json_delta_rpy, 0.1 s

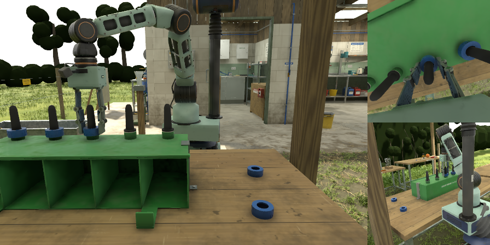R 513 -223 180, 1 0 -100, 7 -100 0, 49. Base. Camera 1193 180 350, -96 -16 -21, -16 99 -1

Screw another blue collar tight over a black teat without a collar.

{"arm": {"position": {"x": 0.1, "y": 0.5, "z": -0.3}, "rotation": {"roll": 0.0, "pitch": -0.1, "yaw": -11.1}, "grip": 0.29}}
